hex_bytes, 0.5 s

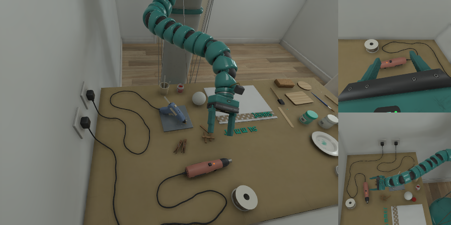R 225 458 306, -10 53 -84, -92 -36 -12, 80. Camera 658, 7 77 63, 100 -9 0

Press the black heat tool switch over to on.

done
